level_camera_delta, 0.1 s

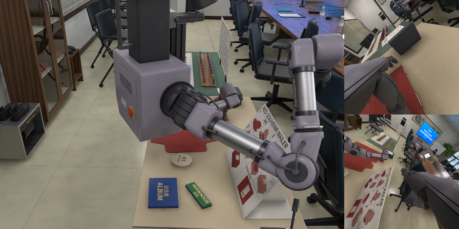R 416 433 905, -2 100 -2, 31 3 95, 30, tips 55 104 74, 30 143 97, 5 153 102, -20 145 97, -45 123 84. L 300 882 1645, -6 100 -1, 6 0 -100, 96, tips 15 38 107, 29 -132 105, 5 -133 105, -19 -133 102, -45 -125 81. Base. Camera 1664, 1 47 88, 100 -1 0

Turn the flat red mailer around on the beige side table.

R500500500500500500501t501500500i500500500r500500500l500500501 L500511500500500500500t500500500i500500500m500500500r500500500l500500500 B500500500
